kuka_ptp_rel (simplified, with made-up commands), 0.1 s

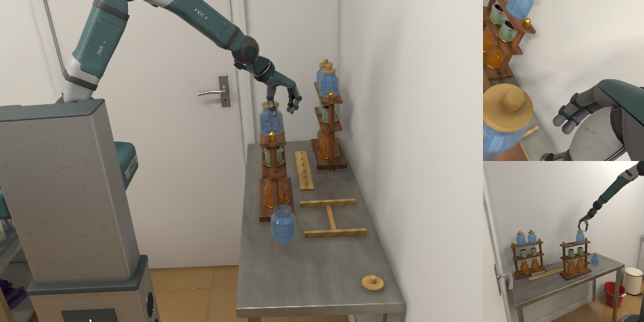R joints 63 24 108 10 3, 334 -510 382, 3 0 -100, 41 -91 1, 36, tips 15 21 124, 24 72 126, 7 72 125. Torso joints 781. Base. Camera -968 -463 847, 90 6 -43, 3 -100 -9

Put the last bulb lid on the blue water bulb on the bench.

PTP_REL {A1 2.23, A2 2.07, A3 -0.02, A4 -1.90, A5 1.02}
GRIP(31.5)
SET_thumb({thumb_x 0.0, thumb_y 3.8, thumb_z 0.0})
